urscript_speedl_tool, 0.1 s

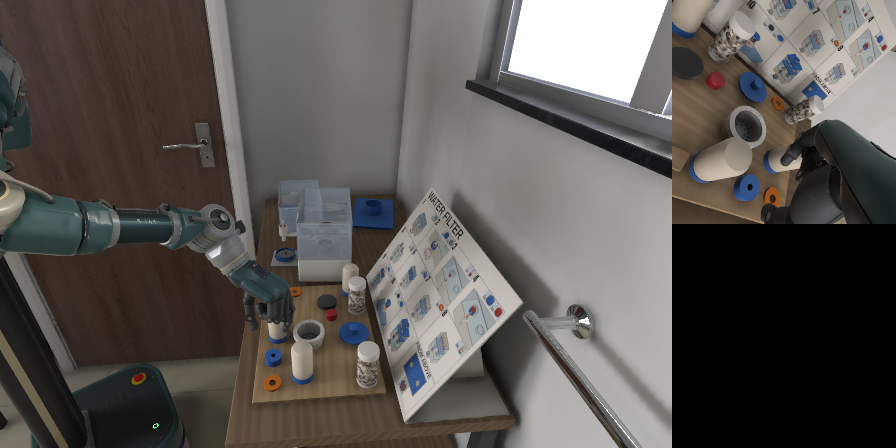R -129 531 548, -3 97 -23, 99 0 -11, 29, tips 15 16 125, 16 77 125, 6 43 74, -10 40 66, -22 39 60. Base. Camera 628, 0 49 87, 100 0 0

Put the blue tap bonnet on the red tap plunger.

speedl(in_tool([-0.001, 0.010, 0.105, -0.01, -0.02, -0.03]), a=5)
rq_move(178)
set_thumb([0.000, 0.000, 0.000])
set_index([0.000, 0.000, 0.000])
set_middle([0.000, 0.000, 0.000])
set_ring([0.000, 0.000, 0.000])
set_little([0.000, 0.000, 0.000])
set_base([0.000, 0.000, 0.00])
